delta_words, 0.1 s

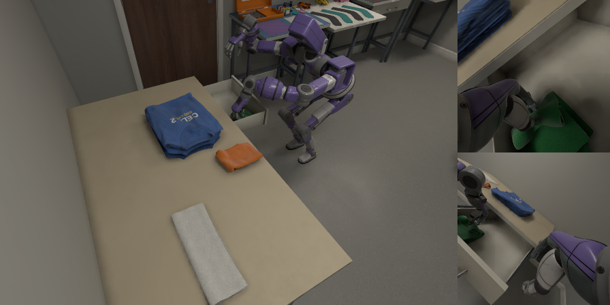R 45 795 1603, -16 98 -13, -74 -21 -64, 52, tips 15 13 124, 21 80 126, 4 81 125, -13 81 121. L 89 987 1236, 27 95 14, 84 -30 46, 5, tips 11 -39 124, 21 -57 125, 4 -60 125, -13 -55 122. Base. Camera 1697, 1 73 69, 100 -2 0

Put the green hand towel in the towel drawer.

R right 0 open 1t500500500i500500500m500500500r500500500 L left 3 up 6 near 1 tipaway 1 close 5t506480492i499510496m500506498r501500500 B500500500
